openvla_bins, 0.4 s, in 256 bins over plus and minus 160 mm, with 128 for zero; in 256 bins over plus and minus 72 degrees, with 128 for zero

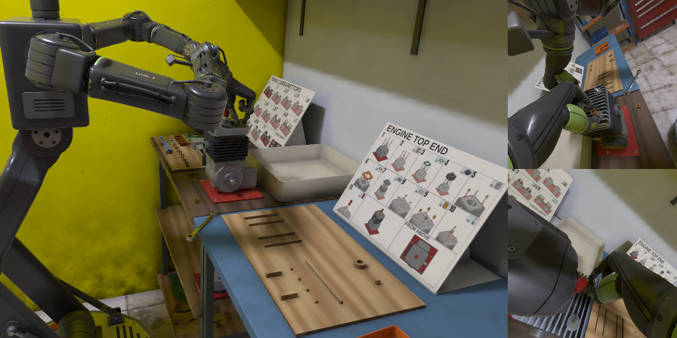R -37 -145 1296, 1 91 41, 93 -15 32, 2, tips 14 35 124, 16 58 125, 7 45 63, -10 42 56, -22 41 51. L -129 -164 1336, 2 98 18, -60 -13 79, 1, tips 15 -37 124, 16 -60 125, 7 -45 63, -10 -42 56, -22 -41 51. Base. Camera 559, 4 -94 -35

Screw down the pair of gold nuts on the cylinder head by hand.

128 128 128 128 128 128 0 128 128 128 128 128 128 128 128 128 128 128 128 128 128 128 128 127 127 128 128 128 0 128 128 128 128 128 128 128 128 128 128 128 128 128 128 128 128 128 128
